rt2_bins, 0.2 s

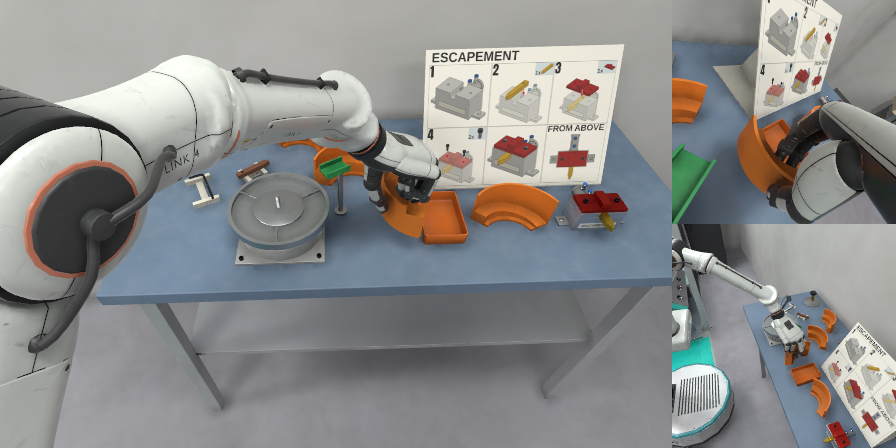R 716 -334 957, 0 -1 -100, 51 -86 1, 27, tips 21 43 176, 33 92 178, 9 91 178, -14 58 83, -30 59 75. Base. Camera 125 -276 1538, 67 6 -74, 8 -100 -1

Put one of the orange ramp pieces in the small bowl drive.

0 128 128 129 128 128 128 232 127 129 128 128 128 128 128 128 128 127 128 127 128 128 127 128 128 128
